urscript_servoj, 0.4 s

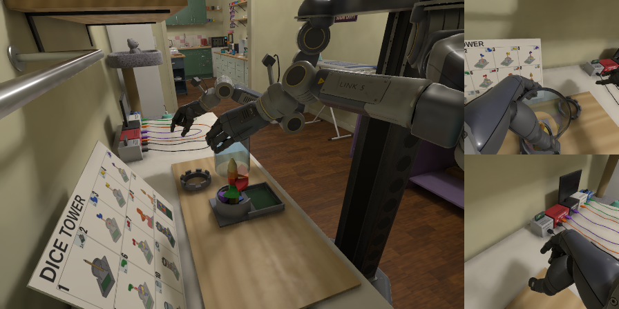R joints 28 13 -18 103 -8 -65 67, 563 -314 173, 56 28 -78, 47 -88 2, 34, tips 15 13 124, 15 81 126, 6 43 74, -10 40 66, -21 39 59. L joints 47 74 -97 118 39 -48 100, 455 -2 256, 0 -65 -76, -100 -1 0, 96, tips 14 14 122, 21 -104 125, 4 -98 126, -12 -95 122, -28 -95 107. Torso joints 631. Base. Camera 628 560 502, -27 -85 -46, -95 32 -4
servoj([0.4906, 0.2343, -0.3106, 1.8009, -0.1343, -1.1309, 1.1633]) # right
rq_move(164) # right
set_thumb([0.015, 0.013, 0.124]) # right
set_index([0.015, 0.081, 0.126]) # right
set_middle([0.006, 0.043, 0.074]) # right
set_ring([-0.010, 0.040, 0.066]) # right
set_little([-0.021, 0.039, 0.059]) # right
servoj([0.8136, 1.2983, -1.6977, 2.0604, 0.6747, -0.8460, 1.7434]) # left
rq_move(0) # left
set_thumb([0.014, 0.014, 0.122]) # left
set_index([0.021, -0.104, 0.125]) # left
set_middle([0.004, -0.098, 0.126]) # left
set_ring([-0.012, -0.095, 0.122]) # left
set_little([-0.028, -0.095, 0.107]) # left
set_torso([0.631])
set_base([0.000, 0.000, 0.0000])

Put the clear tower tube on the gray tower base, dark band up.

servoj([0.4908, 0.2322, -0.3106, 1.7997, -0.1351, -1.1272, 1.1636]) # right
rq_move(163) # right
set_thumb([0.014, 0.013, 0.124]) # right
servoj([0.8427, 1.1993, -1.7905, 2.0330, 0.5268, -0.8012, 1.7595]) # left
rq_move(31) # left
set_thumb([0.015, 0.001, 0.125]) # left
set_index([0.021, -0.095, 0.128]) # left
set_middle([0.004, -0.089, 0.126]) # left
set_ring([-0.012, -0.094, 0.122]) # left
set_little([-0.028, -0.097, 0.106]) # left
set_torso([0.632])
set_base([0.000, 0.000, -0.0001])
